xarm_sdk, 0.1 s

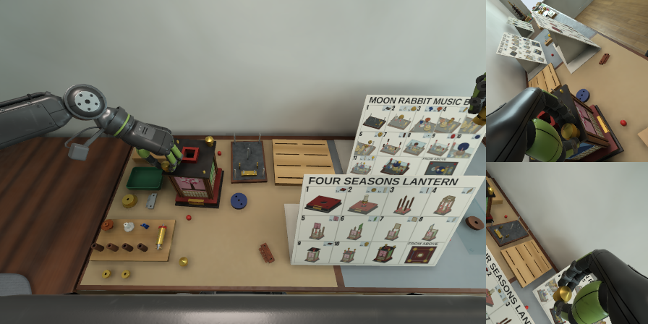R 352 -395 455, 0 0 -100, 92 40 0, 18, tips 15 28 124, 23 61 126, 6 61 126, -10 43 56, -22 42 51. L 409 208 214, 1 0 -100, 4 100 0, 18, tips 15 -30 124, 24 -62 125, 6 -62 125, -10 -42 56, -22 -42 51. Base. Head 0 55. Camera 94 0 681, 57 0 -82, 0 -100 0
right.set_servo_cartesian([352.2, -395.4, 454.7, 179.9, 0.0, 113.7])
right.set_gripper_position(159)
right.move_thumb(15.0, 28.1, 124.3)
right.move_index(23.5, 61.3, 125.8)
right.move_middle(6.3, 60.9, 125.6)
right.move_ring(-10.0, 43.0, 55.9)
right.move_little(-21.7, 41.7, 51.1)
left.set_servo_cartesian([408.8, 208.4, 213.9, 180.0, 0.8, 177.5])
left.set_gripper_position(157)
left.move_thumb(15.4, -29.5, 123.8)
left.move_index(23.6, -62.1, 124.9)
left.move_middle(6.2, -62.4, 125.0)
left.move_ring(-10.0, -42.3, 55.9)
left.move_little(-22.0, -42.2, 51.0)
base.move(0.0, 0.0, 0.0)
head.move(0.1, 55.0)

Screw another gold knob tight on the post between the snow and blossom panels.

right.set_servo_cartesian([351.8, -395.2, 455.6, 179.9, 0.0, 113.8])
right.set_gripper_position(28)
right.move_thumb(15.9, 40.2, 121.2)
right.move_index(22.5, 55.2, 123.5)
right.move_middle(5.5, 54.0, 122.6)
right.move_ring(-10.1, 43.3, 55.7)
right.move_little(-21.0, 40.8, 51.9)
left.set_servo_cartesian([408.6, 207.4, 214.3, 179.9, 0.9, 150.7])
left.set_gripper_position(29)
left.move_thumb(14.0, -39.5, 120.9)
left.move_index(22.7, -56.4, 123.6)
left.move_middle(6.2, -58.0, 123.2)
left.move_ring(-10.2, -42.1, 56.2)
left.move_little(-21.4, -41.8, 51.2)
head.move(-0.1, 54.9)
